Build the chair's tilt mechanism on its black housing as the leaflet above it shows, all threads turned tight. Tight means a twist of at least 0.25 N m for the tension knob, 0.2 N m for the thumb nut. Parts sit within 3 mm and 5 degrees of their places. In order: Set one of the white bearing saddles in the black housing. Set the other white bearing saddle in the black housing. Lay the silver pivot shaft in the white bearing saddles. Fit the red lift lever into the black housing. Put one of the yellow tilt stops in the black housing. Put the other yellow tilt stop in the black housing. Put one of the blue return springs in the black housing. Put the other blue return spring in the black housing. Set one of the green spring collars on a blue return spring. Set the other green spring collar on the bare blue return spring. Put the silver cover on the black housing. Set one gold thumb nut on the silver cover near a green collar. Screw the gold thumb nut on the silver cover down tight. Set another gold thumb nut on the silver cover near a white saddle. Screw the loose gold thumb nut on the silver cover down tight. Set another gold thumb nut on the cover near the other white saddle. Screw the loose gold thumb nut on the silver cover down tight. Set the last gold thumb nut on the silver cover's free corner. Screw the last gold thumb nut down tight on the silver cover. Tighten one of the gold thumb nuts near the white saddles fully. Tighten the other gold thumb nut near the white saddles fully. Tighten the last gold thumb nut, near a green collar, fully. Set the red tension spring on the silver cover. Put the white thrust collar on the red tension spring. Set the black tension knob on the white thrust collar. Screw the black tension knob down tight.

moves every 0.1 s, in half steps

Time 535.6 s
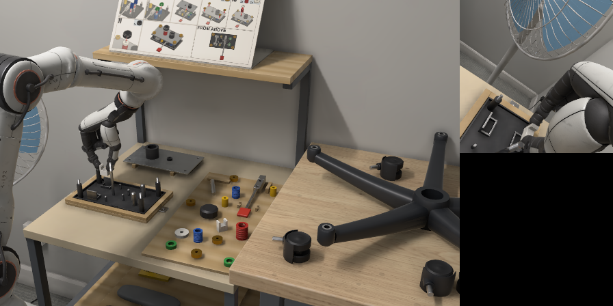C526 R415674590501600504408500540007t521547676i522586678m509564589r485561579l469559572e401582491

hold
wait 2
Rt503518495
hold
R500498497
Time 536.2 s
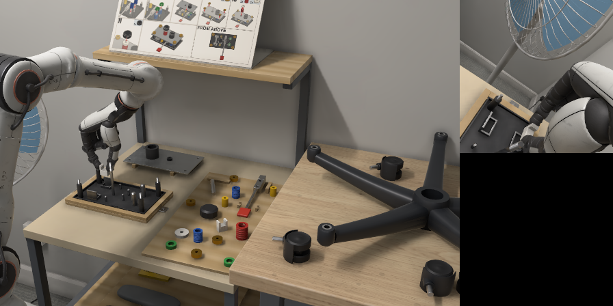C526 R415674590501600504408500540007t522547677i522587678m509564589r485561579l469559572e401582491

hold
hold
R500500497
R501504498502500501500
R501506498500498503500
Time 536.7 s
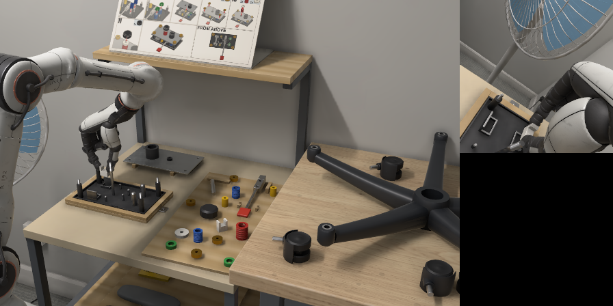C526 R415675590501600504408499540007t522547677i522587678m509564589r485561579l469559572e401582491

R501508498502498504500
R501508498503498503500
R503508497502498504500
R501506498502498504500
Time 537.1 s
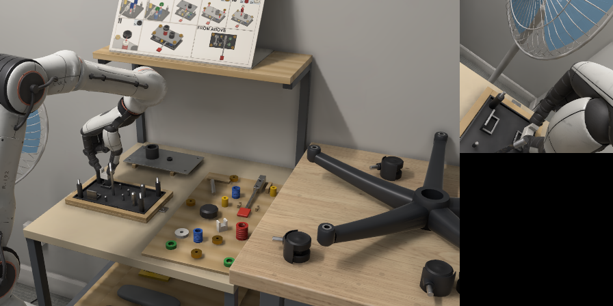C526 R415677590497600505408496538007t522547677i522587678m509564589r485561579l469559572e402583492

R503508497503498503500
R501510496506500502500
R503510497507500504500
R503508497
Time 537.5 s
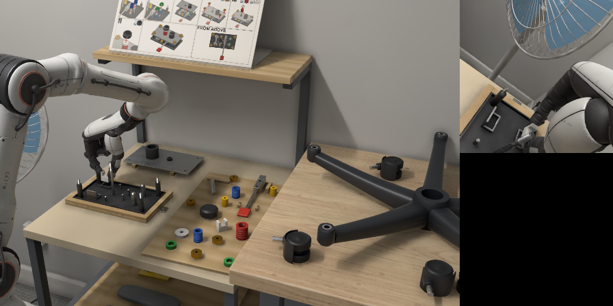C526 R416680590495599509408492538007t522547677i522587678m509564589r485561579l469559572e403583492

R501508498502500501500
R500508500
R501508498
R501508498t501518495
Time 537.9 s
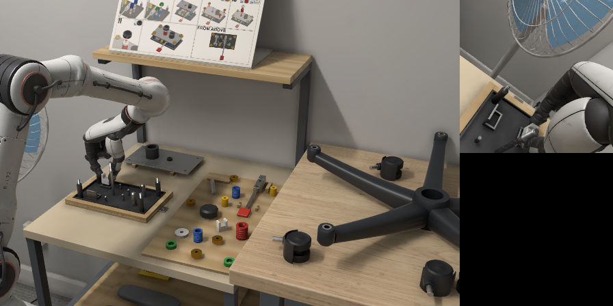C526 R416682590495599509408492538007t522547677i522587678m509564589r485561579l469559572e404584493

R501506498
R501504498
R503502497
R503500497501500498500
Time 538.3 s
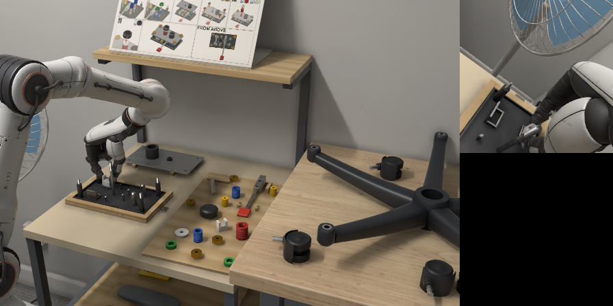C526 R416683590495599509408492538007t522547677i522587678m509564589r485561579l469559572e404584493

R498502499500500494500
R494504500498500493500
R494504500497500495500
R497502497497500497500
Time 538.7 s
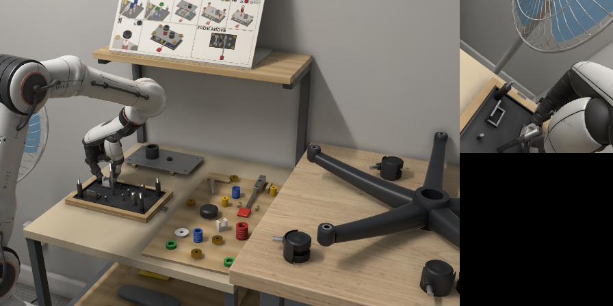C526 R416684590499600507407496538007t522547677i522587678m509564589r485561579l469559572e403584493

R498500499
hold
R500498497500500500500
R500498497
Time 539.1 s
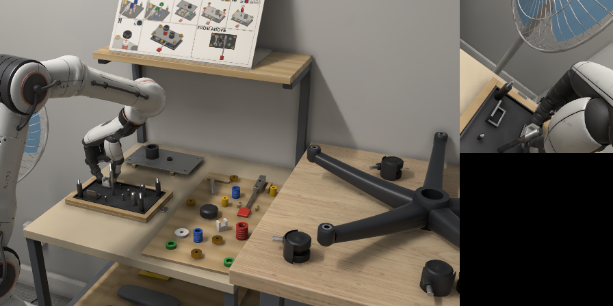C526 R416684590499600507408497538007t522547677i522587678m509564589r485561579l469559572e403584493

Rt500510497i501490497
Rt500501500i500499500
Rt500499500i500501500
Rt500499500i500501500
Rt500498500i500502500
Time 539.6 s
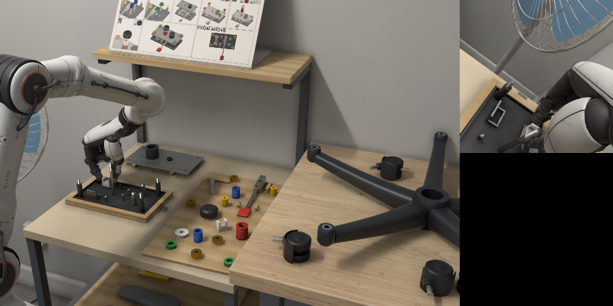C526 R416684590499600507408497538010t521545677i522589678m509564589r485561579l469559572e403584493

Rt500498500
Rt500492500i499507500m500500503r500499502l500499502
Ri499506500m500498509r500497509l500499505
Rm500499506r500499507l500498504
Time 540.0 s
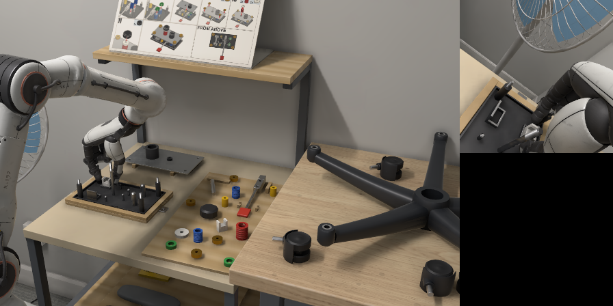C526 R416684590499600507408497538019t521538677i521595678m509563593r485559583l468558575e403584493

Rm500499509r500499504l501498507
Rm500499508r500500503l501499504
Rm500500507l500501504
Rr500500503l501500502
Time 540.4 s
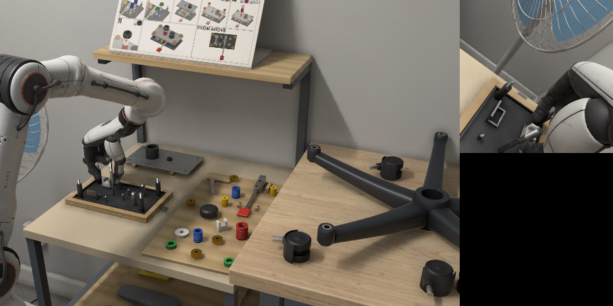C526 R416684590499600507408497538021t521537677i521597678m509561603r486558589l469557581e403584493

Rm500500502r500500503l501500502
Rr500500503
Rl500499501
Rr500499502
R500492497l501499501
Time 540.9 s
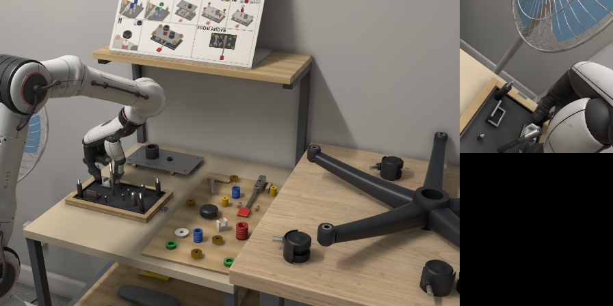C526 R416684590499600507408497538021t521537677i521596678m509561605r486558593l469556584e403584493

R500476497
R500460497t500497500i500502500
R500452497
R509440492499506502500
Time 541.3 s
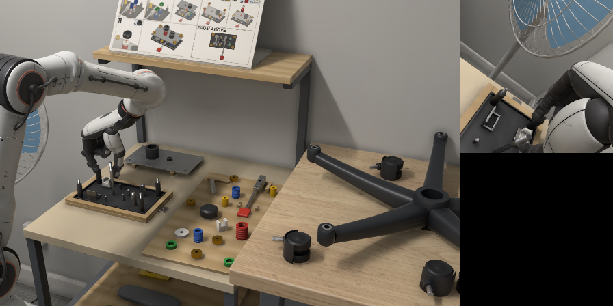C526 R416677590499600507408497538024t521535677i521598678m509561605r486557594l470555584e402583491

R530422478499516502500
R556424461497532503500
R577452445496552505500
R591484439496566507500
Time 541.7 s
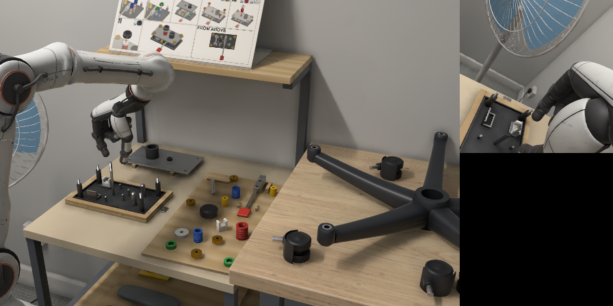C526 R427663583498600506419495559025t521534677i521598678m509561605r486557594l470555584e399579481

R588502439498570506500
R581510444498572506500
R573514447499572504500
R572518448500572503500
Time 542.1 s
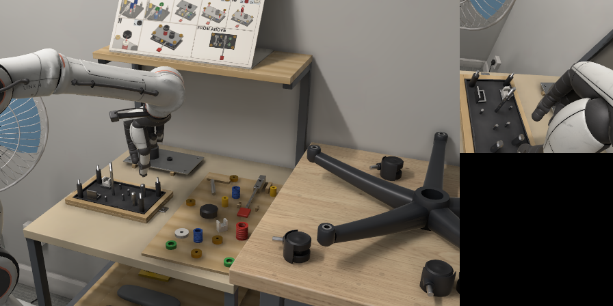C526 R445665571495600506462493592025t521534677i521598678m509561605r486557594l470555584e394576469

R568520450502572504500
R568520450502572504500
R568520450503572503500
R568520450503572503500
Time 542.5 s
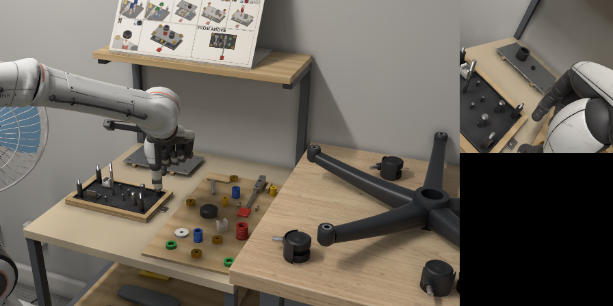C526 R460669561494599511515490598025t521534677i521598678m509561605r486557594l470555584e386575461

R569522449503572503500
R568522450503568500500
R566520452501564498500
R562520453501558498500
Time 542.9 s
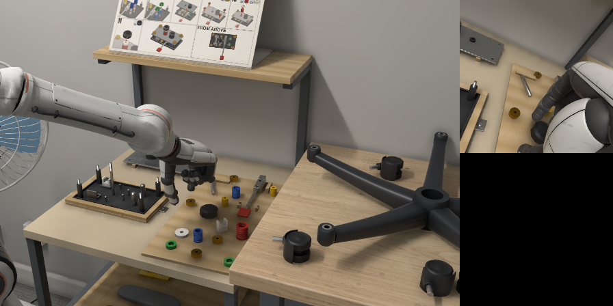C526 R475673550497599516562489578025t521534677i521598678m509561605r486557594l470555584e381575457

R559518456503550497500
R557516459503542497500
R556518461500538497500
R550518464500532497500
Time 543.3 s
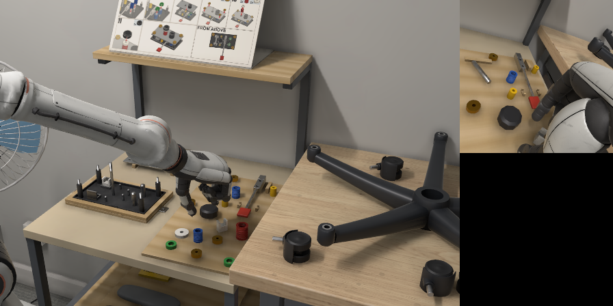C526 R488677542503598519584488552025t521534677i521598678m509561605r486557594l470555584e381575458

R539512473500522497500
R523508483500512497500
hold
hold
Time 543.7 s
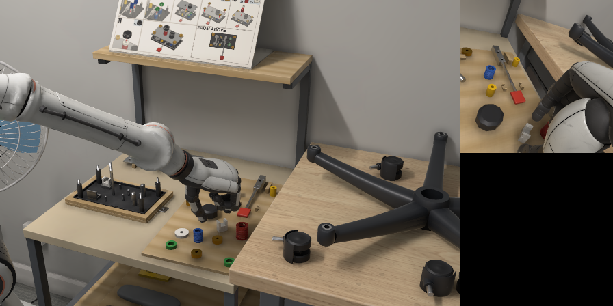C526 R493678538506598520590486542025t521534677i521598678m509561605r486557594l470555584e383575459

hold
hold
hold
R500500500
hold
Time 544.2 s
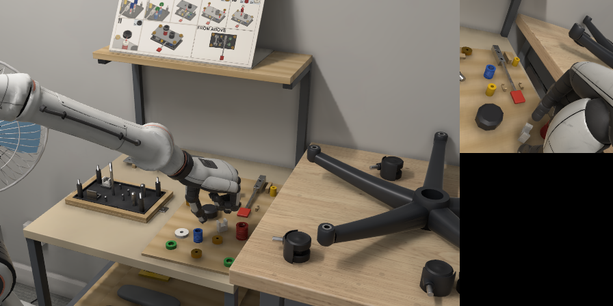C526 R493678538506598519589486543025t521534677i521598678m509561605r486557594l470555584e383575459

R500500500
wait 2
R498500499494500498500
R500500500490500496500
R500500500488500495500
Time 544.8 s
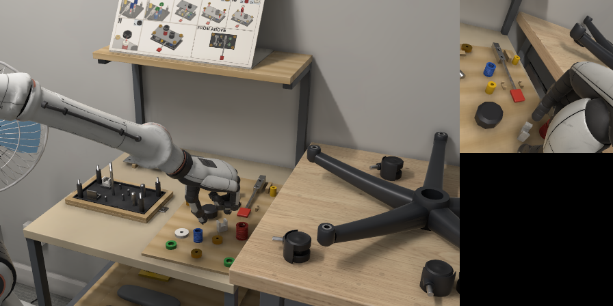C526 R493679538508599515589486543025t521534677i521598678m509561605r486557594l470555584e383575459

R500500500488500495500
hold
hold
hold
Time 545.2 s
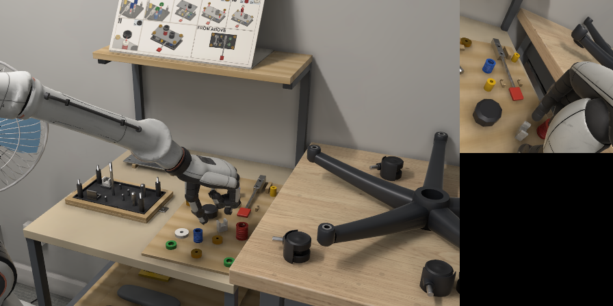C526 R494679538510599510589487544025t521534677i521598678m509561605r486557594l470555584e383575459

R504500501t500503500i500498500
R510502504500502500500
R516508506501504498500
R517516507501506498500
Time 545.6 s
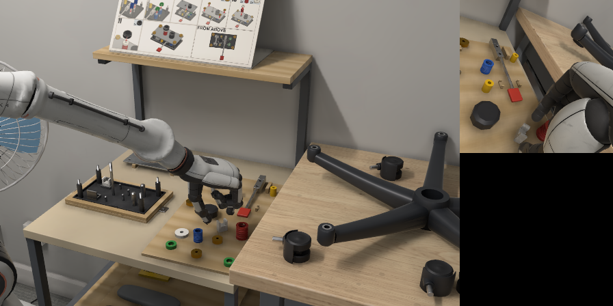C526 R496680538510599511589486543021t521536677i521597679m509561605r486557594l470555584e385575460

R512522505
R504524501
R501518498
R501512498
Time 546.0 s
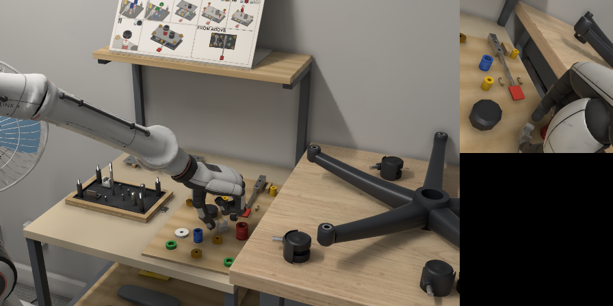C526 R497685539510599511590486541021t521537677i521597679m509561605r486557594l470555584e389575463

hold
hold
hold
Rt500504500i500495500
R498500499t500506500i500493500
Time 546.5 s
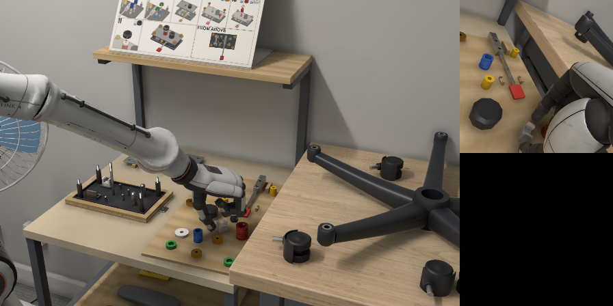C526 R498685539511599511590486541020t521538677i522596679m509561605r486557594l470555584e389575463

Rt500506500i500493500
Rt500505500i500493500
Rt500505500i501493500
Rt500505500i501493500
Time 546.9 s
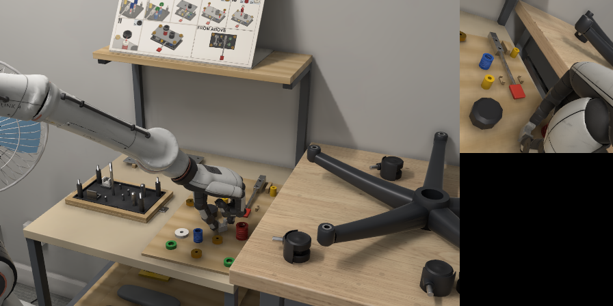C526 R497685539511599511590486541009t522544677i522587679m509561605r486557594l470555584e389575463

Rt500504498i501494498
Rt501510497i502488496m500500497r500500497l500500498
Rt501517495i502483494m500499495r500500496l501500496
Rt502520494i503483494m500500495r500500496l501501496
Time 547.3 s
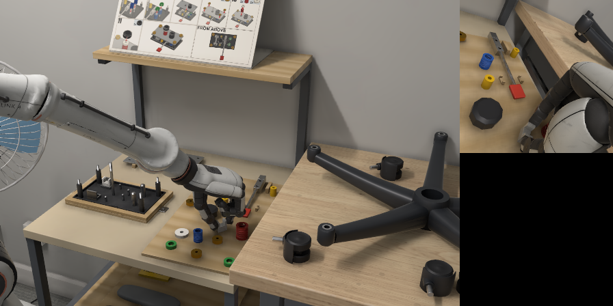C526 R497685539511599511590486541007t521545677i522585678m509561602r486557591l470556582e389575463

Rt502520494i503483494m500500495r500500496l501501496
Rm500500495r500500496l501501496
Ri502482494m500500496r500501496
Rm500500496r500501496l500501497
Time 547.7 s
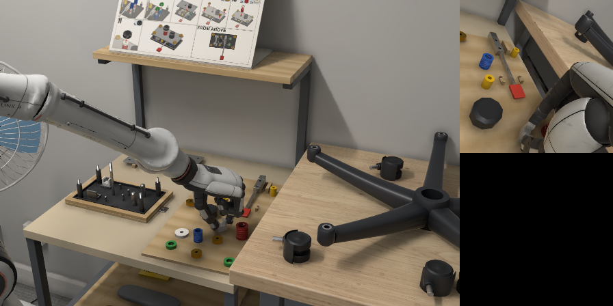C526 R497685539511599511590486541006t522545677i523585678m509562596r486557586l470557577e389575463

Rm500500496r500501496l500501497
R500496500m500500496r500501496l500501497
R500488500m500501496r500501497l500501497
R497480500
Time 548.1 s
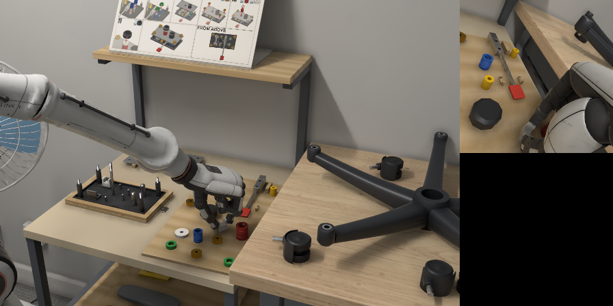C526 R498685539511599511590486541007t522545677i522585678m509562591r486558581l469558573e389575463

R481480507500492500500m500502498r499502498l500501499
R463484515500484500500
R457486518500478500500
R457486518500476503500
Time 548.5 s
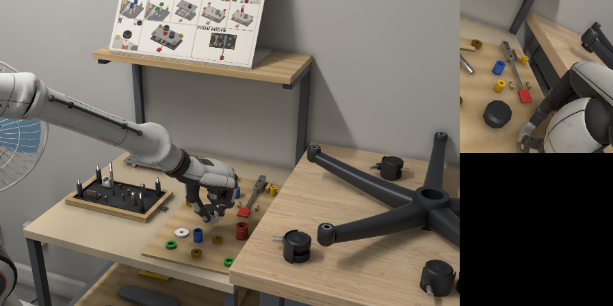C526 R491681542510599511585486550008t522545677i522585678m510564589r486560580l469559572e384575460

R460484518500474503500
R459484520502474501500
R457484521502474501500
R455484521500468503500
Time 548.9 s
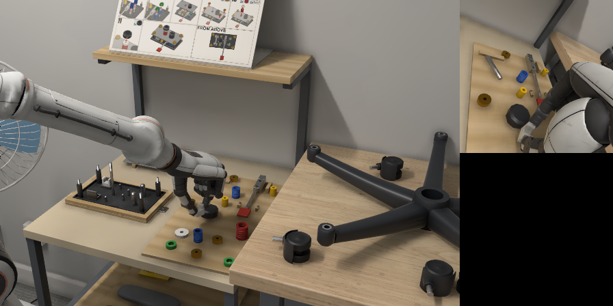C526 R482678546507599512575486565008t522545677i522585678m510564589r486560580l469559572e381575457

R453484523502464504500
R452482524503462503500
R446480525503456503500
R437474530502442504500
